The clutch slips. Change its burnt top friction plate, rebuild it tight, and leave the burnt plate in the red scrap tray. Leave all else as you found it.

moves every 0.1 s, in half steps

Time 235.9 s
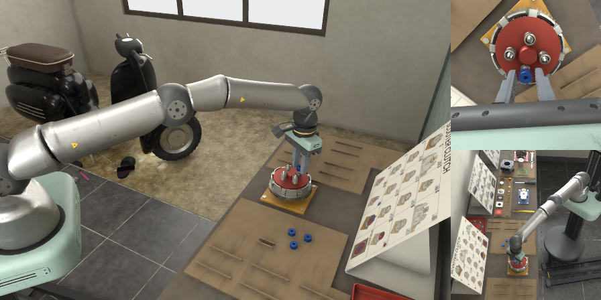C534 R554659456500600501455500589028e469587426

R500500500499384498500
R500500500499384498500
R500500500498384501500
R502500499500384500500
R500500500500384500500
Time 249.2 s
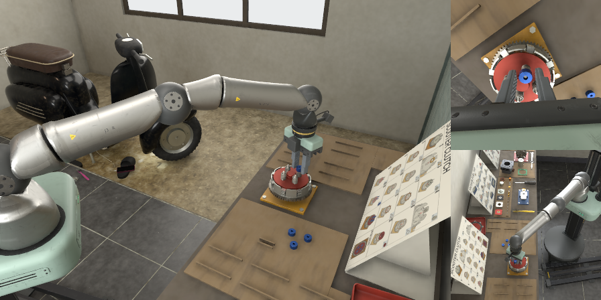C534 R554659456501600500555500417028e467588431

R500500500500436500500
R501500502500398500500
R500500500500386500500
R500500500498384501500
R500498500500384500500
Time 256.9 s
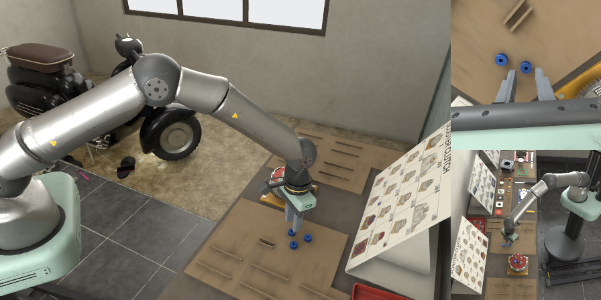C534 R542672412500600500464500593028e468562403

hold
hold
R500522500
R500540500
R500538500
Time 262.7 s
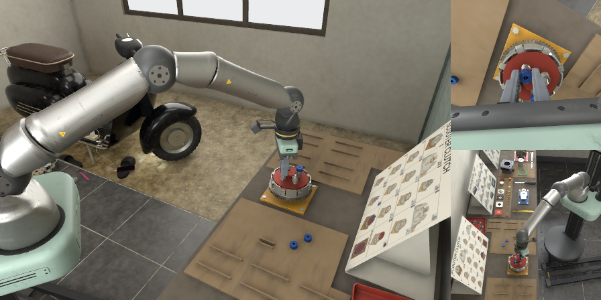C534 R541658453500600500511500599018e463564424

R502504499500618500500
R502504499500618500500
R502504499500616500500
R502504499500616500500
R502504499500618500500
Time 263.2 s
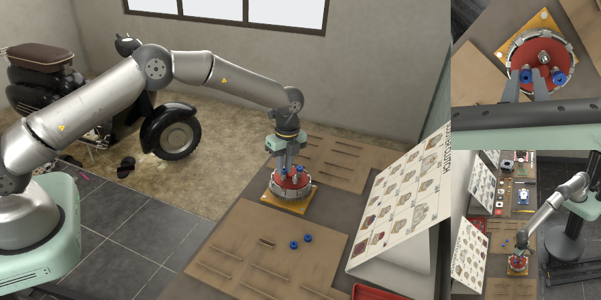C534 R541658453500600500590500543018e460566430

R502504499500618500500
R502504499500618500500
R502504499500618500500
R500504500500618500500
R500504500500610500500
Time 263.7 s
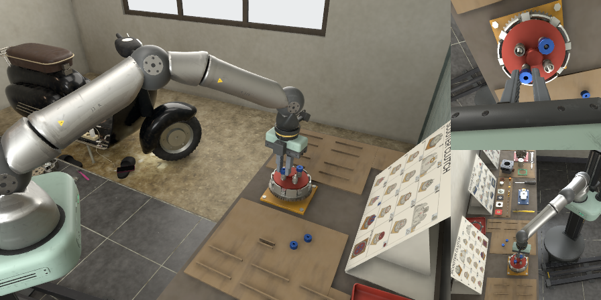C534 R541658453500600501571500429018e458568436

R500498500500568500500
R500494500
hold
hold
R500500500
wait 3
R500500500500500500510
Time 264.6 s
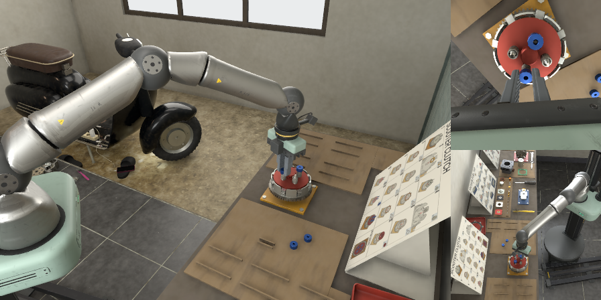C534 R541658453500600501556500417018e457569438

hold
hold
hold
R500500500500482500500
R500502500500436500500
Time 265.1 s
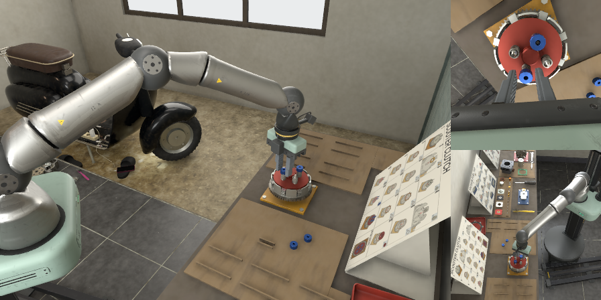C534 R541658453500600501561500420028e457568438

R500502500500398500500
R502502499500386500500
R502500499500384500500
R500500500500384500500
R498500501500384500500
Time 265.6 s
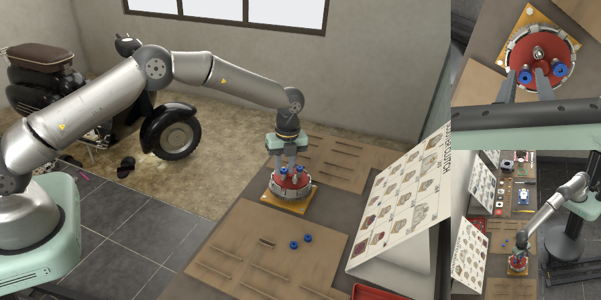C534 R541658453500600500599500514028e460566432

R500500500500384500500
R502500499500384500500
R500500500500384500500
R500500500500386500500
R500500500500386500500
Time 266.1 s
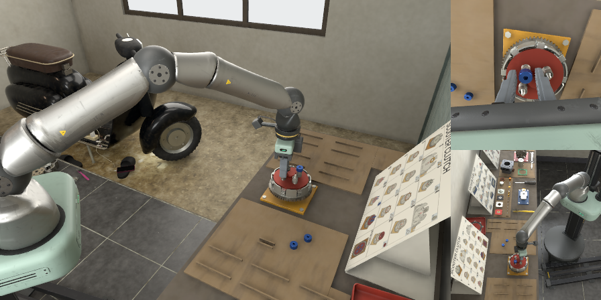C534 R541659453500600500519500598028e462565425

R500500500500384500500
R499500498500384500500
R500500500500384500500
R500500500500384500500
R500500500500384500500
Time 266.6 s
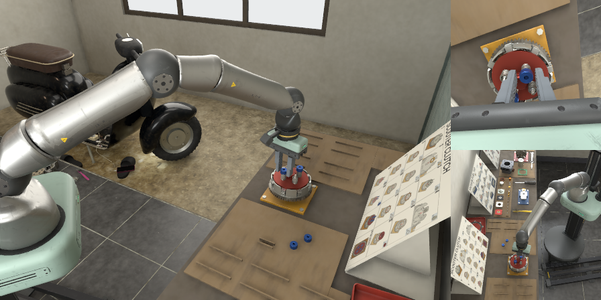C534 R541658453500600500420500560028e465565419

R500500500500386500500
R500500500500384500500
R500500500500384500500
R500500500500384500500
R500500500500384500500
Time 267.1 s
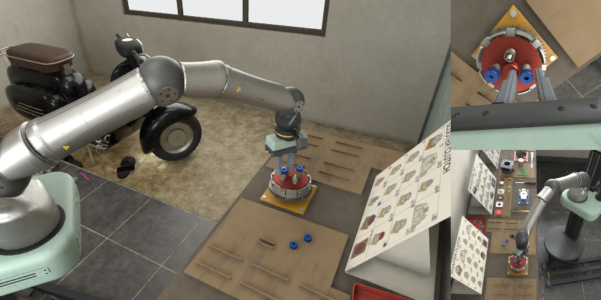C534 R541658453500600500411500454028e468566412

R500500500500384500500
R500502500500384500500
R498502501500384500500
R500500500500384500500
R500500500502404499500
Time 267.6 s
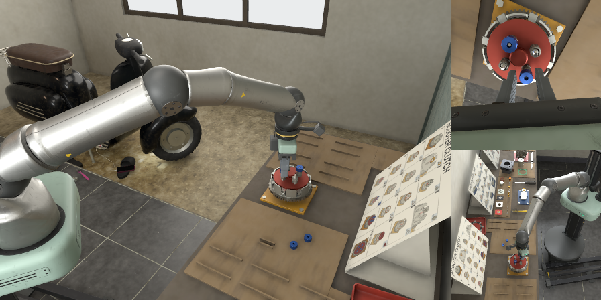C534 R541658453500600500502500400028e470569406

R500500500502448499500
R500500500500486500486
hold
hold
hold
